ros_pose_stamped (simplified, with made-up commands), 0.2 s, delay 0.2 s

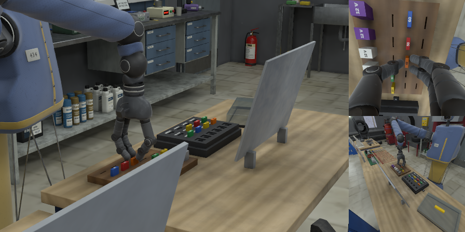R 620 -335 55, 0 0 -100, -97 26 0, 12, tips 0 -18 176, 15 16 178, -15 17 178. Base. Camera 1141 -1852 624, -25 93 -27, 97 26 1
pose: {position: {x: 0.6196, y: -0.3352, z: 0.0552}, orientation: {x: 0.608, y: -0.794, z: -0.001, w: 0.000}}
gripper: {position: 0.0123}
thumb: {thumb_x: 0.0000, thumb_y: -0.0181, thumb_z: 0.1764}
index: {index_x: 0.0152, index_y: 0.0165, index_z: 0.1780}
middle: {middle_x: -0.0152, middle_y: 0.0169, middle_z: 0.1779}
base: {forward: 0.0000, left: 0.0000, turn_left: 0.000}

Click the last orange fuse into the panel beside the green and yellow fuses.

pose: {position: {x: 0.6193, y: -0.3356, z: 0.0494}, orientation: {x: 0.608, y: -0.794, z: 0.000, w: 0.000}}
gripper: {position: 0.0128}
thumb: {thumb_x: 0.0000, thumb_y: -0.0184, thumb_z: 0.1765}
index: {index_x: 0.0152, index_y: 0.0169, index_z: 0.1781}
middle: {middle_x: -0.0152, middle_y: 0.0166, middle_z: 0.1780}
base: {forward: -0.0001, left: -0.0001, turn_left: 0.000}
